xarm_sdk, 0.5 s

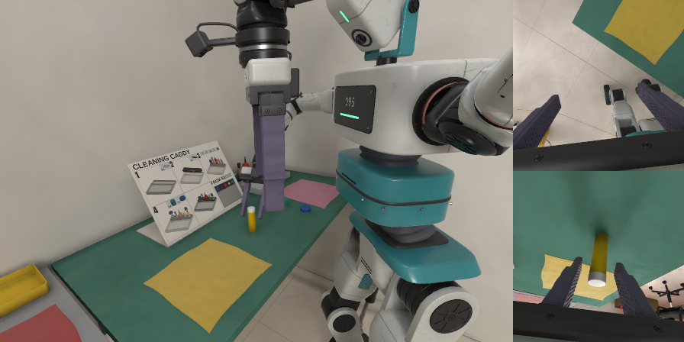R 389 -186 68, 26 56 -79, -91 42 0, 53. L 374 231 345, 0 0 -100, 0 -100 0, 128. Base. Camera 412 580 480, -6 -95 -32, -100 8 -5
right.set_servo_cartesian([388.9, -185.7, 68.0, -179.8, 38.1, -114.9])
right.set_gripper_position(355)
left.set_servo_cartesian([374.4, 231.0, 345.5, -180.0, 0.0, 0.0])
left.set_gripper_position(850)
base.move(0.0, 0.0, 0.0)

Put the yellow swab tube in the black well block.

right.set_servo_cartesian([388.8, -185.6, 74.5, -179.8, 38.0, -115.4])
right.set_gripper_position(0)
base.move(-0.2, 0.0, 0.0)
